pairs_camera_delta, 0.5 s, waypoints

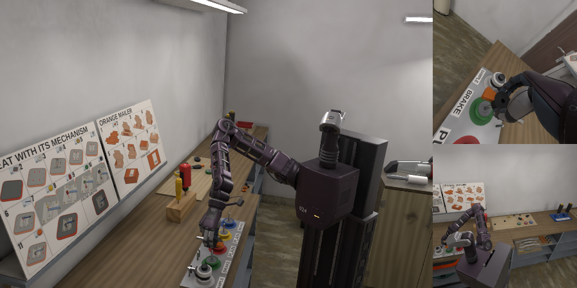R -14 345 1187, -4 95 32, -42 27 -86, 32, tips 13 16 104, 20 60 105, 5 62 105, -9 36 47, -18 35 43. Base. Camera 817, 4 -95 -32

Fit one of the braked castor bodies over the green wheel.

position x=-1 y=+22 z=+8 grip=-15 thumb thumb_x=+2 thumb_y=+22 thumb_z=-6 index index_x=-1 index_y=-12 index_z=-3 middle middle_x=+0 middle_y=-11 middle_z=-4 ring ring_x=+0 ring_y=-1 ring_z=+0 little little_x=+0 little_y=+0 little_z=+0 | base forward=+0 left=+0 turn_left=+0.0
